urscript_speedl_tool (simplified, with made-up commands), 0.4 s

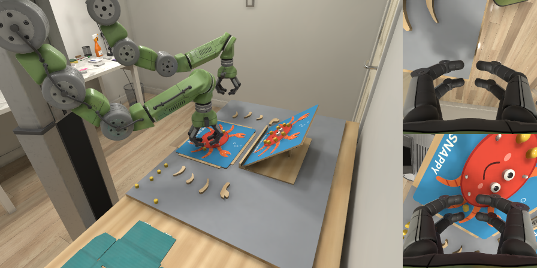R -15 544 804, 0 100 0, 98 0 19, 19, tips 18 -17 131, 18 18 130, -18 18 130, -18 -18 131. L 104 506 1197, 1 100 0, -93 1 37, 19, tips 18 17 131, 18 -17 131, -18 -17 130, -18 17 130. Base. Camera 580, -3 53 85, 100 6 0

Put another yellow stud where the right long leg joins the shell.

right: speedl(in_tool([0.006, -0.018, 0.001, -0.01, 0.42, -0.10]), a=5)
right: rq_move(226)
right: set_thumb([0.000, 0.004, -0.001])
right: set_index([0.000, -0.003, 0.000])
right: set_middle([0.000, -0.005, 0.000])
right: set_ring([0.000, 0.004, -0.002])
left: speedl(in_tool([0.000, 0.000, 0.000, 0.00, 0.00, 0.00]), a=5)
left: rq_move(217)
left: set_thumb([0.000, 0.000, 0.000])
left: set_index([0.000, 0.000, 0.000])
left: set_middle([0.000, 0.000, 0.000])
left: set_ring([0.000, 0.000, 0.000])
set_base([0.000, 0.000, 0.000])
